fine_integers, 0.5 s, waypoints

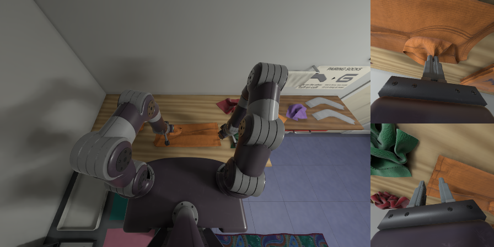R 351 -245 898, 21 -5 -98, -49 86 -14, 34. L 402 121 880, 42 -9 -90, 1 100 -10, 3. Base. Head 0 60. Camera 9 15 1650, 50 -1 -87, 0 -100 1
35111,-24455,89821,-7632,28461,-1460,3390,40173,12068,88019,-115,27031,-1328,253,0,0,0,-2,10495

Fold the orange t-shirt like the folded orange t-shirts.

35113,-24477,89829,-7632,28462,-1458,3390,37558,12228,85158,-119,26568,-1452,0,1,-1,0,1,10495
